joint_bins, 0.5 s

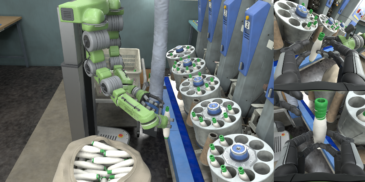R joints 42 -8 68 29 101 -130 26, 498 -307 791, 34 75 -57, 94 -32 14, 32, tips 18 -23 146, 18 25 146, -18 5 140, -18 -7 141. L joints -65 -24 54 63 102 42 -12, 446 -252 854, 84 -51 -18, -43 -84 33, 54, tips 18 35 147, 18 -35 146, -18 -34 147, -18 35 147. Torso joints 612. Base. Camera 464 -1323 1566, -12 86 -50, 99 15 3

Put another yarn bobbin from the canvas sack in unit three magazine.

128 128 128 128 128 128 128 34 128 128 128 128 128 128 128 128 128 128 128 128 129 130 129 125 130 128 124 109 128 128 128 128 128 128 128 128 128 128 128 128 128 128 128 128
